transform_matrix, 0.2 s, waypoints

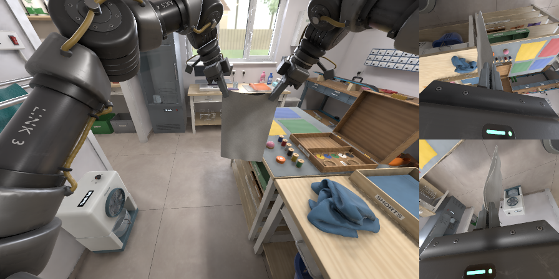R 674 -85 1291, 23 37 -90, -97 0 -25, 3. L 674 84 1291, 22 -38 -90, 97 0 24, 3. Base. Camera 137 20 1450, 80 19 -57, 23 -97 0
right matrix: 0.092 -0.969 0.227 0.674 -0.929 -0.001 0.371 -0.085 -0.359 -0.245 -0.900 1.291; gripper: 0.003
left matrix: 0.092 0.970 0.223 0.674 0.927 -0.002 -0.375 0.084 -0.364 0.242 -0.900 1.291; gripper: 0.003
base: 0.000 0.000 0.000

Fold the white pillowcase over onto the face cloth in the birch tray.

right matrix: 0.094 -0.969 0.228 0.673 -0.929 -0.003 0.371 -0.085 -0.359 -0.246 -0.900 1.292; gripper: 0.000
left matrix: 0.097 0.970 0.223 0.673 0.926 -0.006 -0.376 0.084 -0.364 0.243 -0.899 1.292; gripper: 0.000
base: 0.082 0.000 0.000
